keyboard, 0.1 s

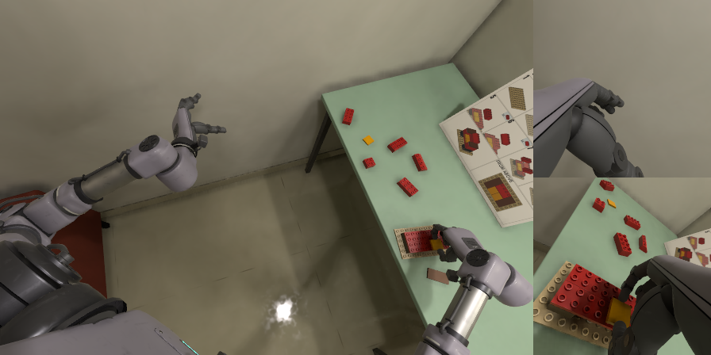R 528 787 85, 5 100 0, 6 -1 100, 15, tips 14 25 109, 22 65 110, 5 44 68, -12 41 60, -27 39 54. L -163 586 419, 51 56 66, 65 25 -72, 96, tips 15 12 123, 26 -106 124, 5 -106 125, -16 -106 122, -40 -102 103. Base. Camera 832, 0 93 36, 100 0 0

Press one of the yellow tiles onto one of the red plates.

R> f1 x15
